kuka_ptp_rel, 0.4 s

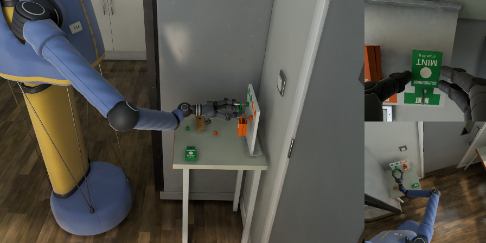R joints 62 20 -116 89 63 -43 -37, 918 89 144, 96 29 1, -29 96 -1, 49, tips 0 -36 176, 15 36 178, -15 35 178. Torso joints 810. Base. Camera 1073 -1338 1073, -24 78 -58, 95 30 0

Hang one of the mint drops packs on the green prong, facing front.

PTP_REL {A1 -0.27, A2 -0.62, A3 0.65, A4 -1.41, A5 -0.63, A6 0.01, A7 0.78}
GRIP(34.1)
